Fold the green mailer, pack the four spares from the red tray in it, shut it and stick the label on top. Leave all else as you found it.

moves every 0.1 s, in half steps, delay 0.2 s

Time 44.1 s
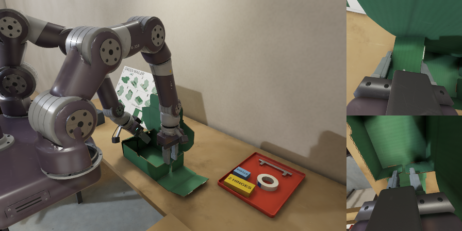C524 R502634438502600501571498570028e485516413 L469636481541579545571503430060e423526446

R505504504
L503508498498502497490
L504508500498502497490
L503508501499502498490
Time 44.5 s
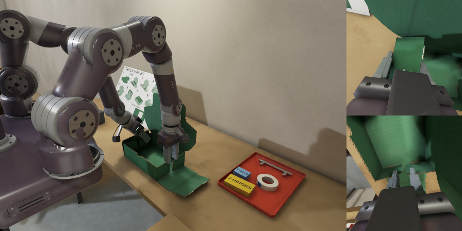C524 R503634439501600501572498570029e484515413 L470635481540580545572503430056e423524445

hold
R499508498500500500495 L505504501499504494521
R499512498 L507496503497508490500
R499512498e501508502 L498478513498508492520e477486512
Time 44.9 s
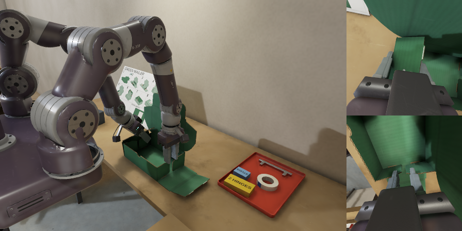C524 R503634439501600501572498570029e484515413 L470635481540580544572503430056e423525445

L481456523498504497500
L469446535499502498500
L461444540
R499510498 L461444540500500500485
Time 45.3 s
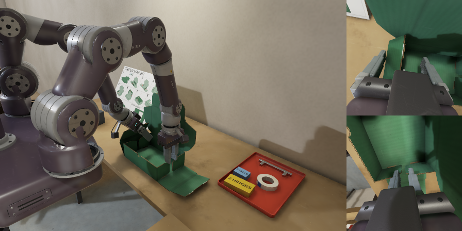C524 R503635439502600501572498570023e484515413 L468629484545580541569499427090e416519447

L463442539
L464452540501498502464
L458472543
L458496546500500500486
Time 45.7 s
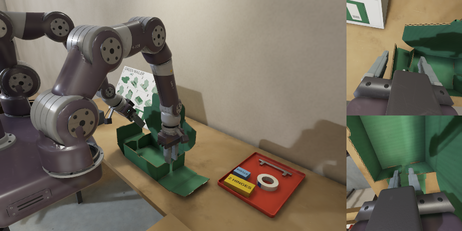C524 R503635439502600501572498570023e484515413 L460617493545580540568498427060e406511447

L460520542
L470526532
hold
hold
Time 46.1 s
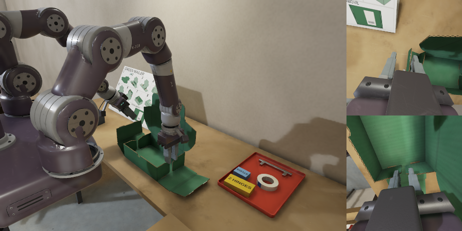C524 R503635439502600501572498570023e484515413 L452618501545580540568498427039e403512453

hold
L500500500
L493512504
R499512498e501508502 L478530511e509512527
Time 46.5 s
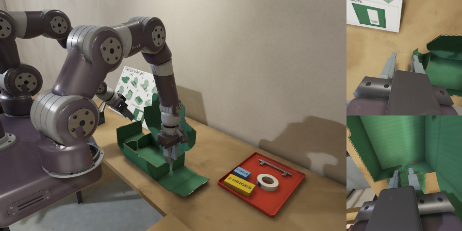C524 R503635439502600501572498570023e484515413 L451619502545580540568498427039e403512453

R499514498e504512502 L477540509501500502520e515518537
Re502510503 L488538503e519520533
L507528489500500500528e522518513
L526510473e522510489
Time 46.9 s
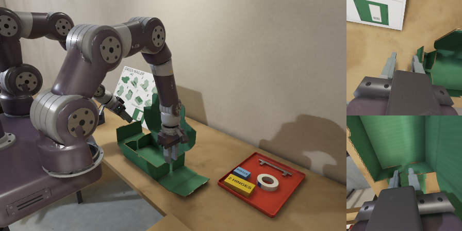C524 R503635439502600501572498570023e484516413 L447625504545580540568499427060e406516459

L538500459e523502472
L546494452e524498467
L549496450500500500500e529498466
L550500447e533502469
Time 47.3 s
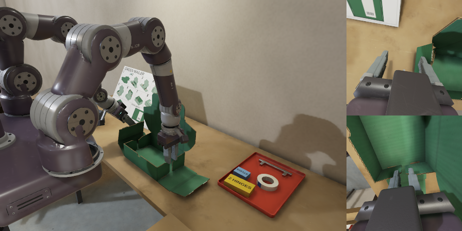C524 R503635439502600501572498570023e484516413 L453627498545580541569499427079e410517455

L549512450
L545524454
L533524466
L516512484
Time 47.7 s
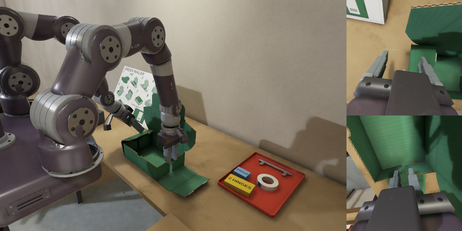C524 R503635439502600501572498570023e484516413 L463629488545579541569499428079e418518450

hold
hold
hold
hold
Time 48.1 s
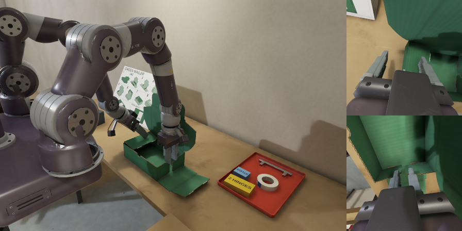C524 R503635439502600501572498570023e484516413 L466631485545579541569499427079e420520449

L501506502484500484500e485510518
L501514502467500468500
L507512491465500469500
L524500474480500482500
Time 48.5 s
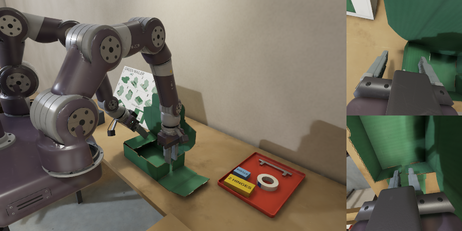C524 R503635439502600501572498570023e484516413 L466632485551579535568488428079e417521453

L531502470501500502460
L523518479520500518460e535510465
Re504510507 L514534492527500526500e543522470
L513542502525500527500
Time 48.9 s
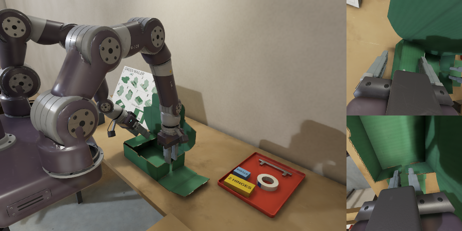C524 R502635439502600501572498570023e484516413 L470633481557577529567477430064e420523451

L510544506517500518500
L504538507508502509500
L496528509501500502490
L489516513500500500500
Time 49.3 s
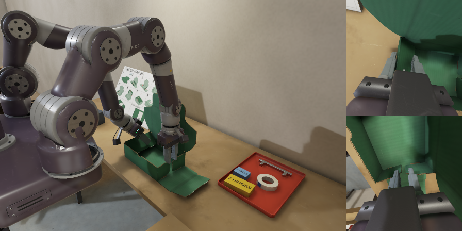C524 R503635439502600501572498570023e484516413 L472641481545579541569499428039e427529448

L487510513500500500479
L487508513
L492504510
L492506507
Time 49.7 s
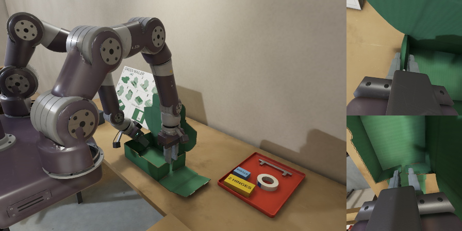C524 R503635439502600501572498570023e484516413 L470643483545579541569498427015e426531450

L492508507
L494510506
L494514506
L494520506
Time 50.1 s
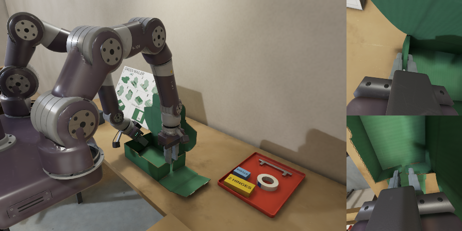C524 R503635439502600502572497570023e484516413 L470643483545579541569498428014e426531451

L494526506
L494532506
L494536506
L493534504
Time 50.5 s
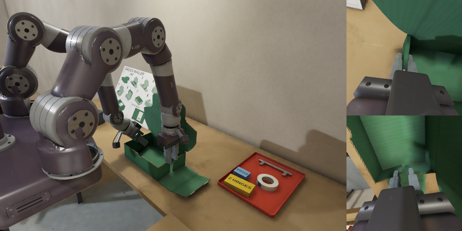C524 R503635439502600502572497570023e484516413 L470644483545579542569499428014e427533451

L493534504
L493536504
L496534505499502498510
hold
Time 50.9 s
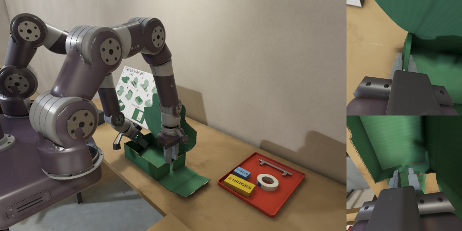C524 R503635439502600502572497570023e484516413 L470646483543580542570500428014e428534451

L496528505
hold
hold
L498524508506504494491
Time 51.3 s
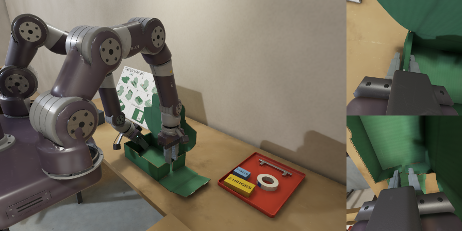C524 R503635439502600502572497570023e484516413 L470647483542582540570499428024e428534452

hold
L498524508
hold
hold
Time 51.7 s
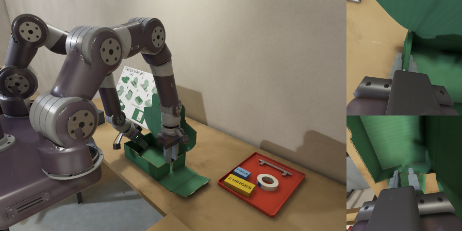C524 R503635439502600502572497570023e484516413 L469647483541582539569499428015e428534452

hold
R503498489498506504497 L498518508
R511482479499516505495 L498512508
R520472472499546505500 L498510508507502491500
R529468466499578503496
R537480457498596501500 L499512505
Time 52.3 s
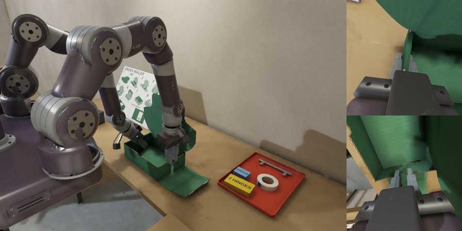C524 R505632436500600501578499563018e486513410 L469647483542582539569499428015e428533452

R545494450498598501497
R552506446498594501500
R558512445500590500500
R568524443500582500500
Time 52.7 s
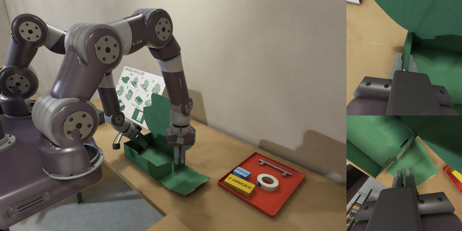C524 R513629426500600501600500500011e492511403 L469647483543581539569499428015e427534452

R578534444498576501500
R585548447498566501500
R580558455499554498503
R549566480499534498500
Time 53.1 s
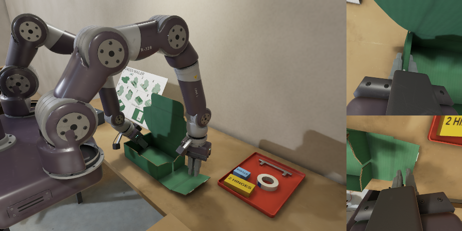C524 R528635415499600501583502445011e503518396 L469647483543581539569499427015e427534452

R515568505499516498496
R495548519
R490520522
R487488522501500497500
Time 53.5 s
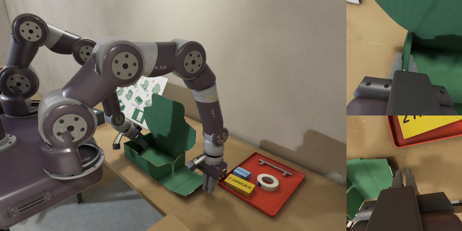C524 R537648411499600501569501427010e509530396 L470647483543581539569499427015e427534452

R483466522
R474456527
R467456534502498496500
R459462541509498488500
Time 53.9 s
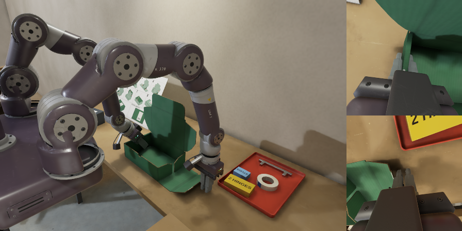C524 R534645415500600501568501427010e506526398 L470647483543581540569499428015e428534452

R455468546518498480505
R460464542522498475500
R468454533524498474521
R472452528523500477500
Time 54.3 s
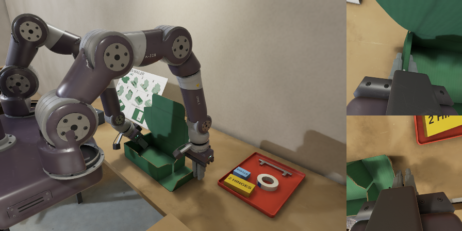C524 R526637423511599510569500427015e497516400 L470647483543581540569499428015e428534452

R471456529523500479500
R467466534522498482520
R467482534520498483500
R467496534519498484500
